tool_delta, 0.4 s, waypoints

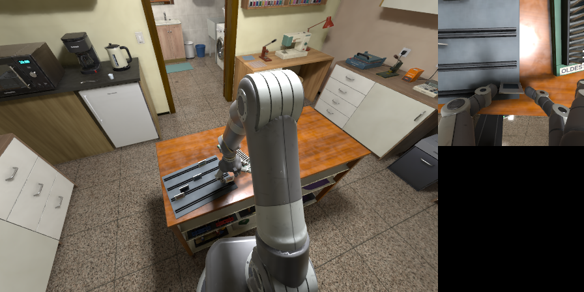R 59 773 491, 5 100 2, 92 -6 40, 56, tips 0 -41 176, 30 125 156, 0 39 178, -30 125 156. Camera 832, 0 73 68, 100 0 0

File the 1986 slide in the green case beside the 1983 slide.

R500500500500500500488t500506500i500500500m500494500r500500500
